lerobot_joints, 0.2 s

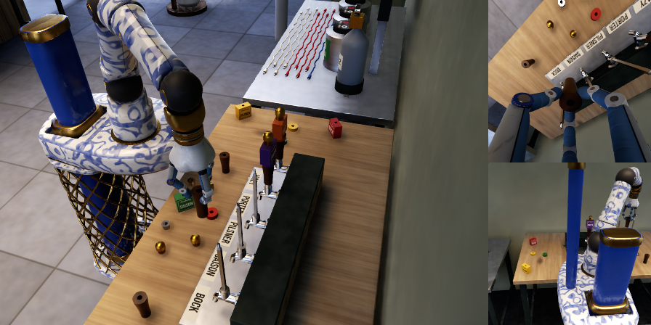R joints 48 27 11 81 -5 72 -58, 445 -326 326, 1 -1 -100, 93 37 1, 28, tips 0 -22 146, 20 11 146, -19 11 146. Torso joints 572. Base. Camera 763 -865 941, -27 70 -66, 94 33 -4
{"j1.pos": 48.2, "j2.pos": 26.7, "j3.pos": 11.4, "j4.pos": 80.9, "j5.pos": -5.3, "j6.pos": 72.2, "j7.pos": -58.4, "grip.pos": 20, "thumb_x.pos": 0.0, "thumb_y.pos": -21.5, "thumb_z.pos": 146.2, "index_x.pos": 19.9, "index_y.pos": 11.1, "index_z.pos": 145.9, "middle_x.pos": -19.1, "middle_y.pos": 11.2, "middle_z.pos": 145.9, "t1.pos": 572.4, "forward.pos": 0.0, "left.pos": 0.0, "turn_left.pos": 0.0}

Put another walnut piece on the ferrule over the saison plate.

{"j1.pos": 44.9, "j2.pos": 29.5, "j3.pos": 12.6, "j4.pos": 70.6, "j5.pos": -6.1, "j6.pos": 79.9, "j7.pos": -58.6, "grip.pos": 9, "thumb_x.pos": 0.0, "thumb_y.pos": -13.6, "thumb_z.pos": 143.1, "index_x.pos": 9.8, "index_y.pos": 5.7, "index_z.pos": 141.7, "middle_x.pos": -9.3, "middle_y.pos": 5.7, "middle_z.pos": 141.2, "t1.pos": 572.4, "forward.pos": -0.1, "left.pos": 0.0, "turn_left.pos": 0.0}
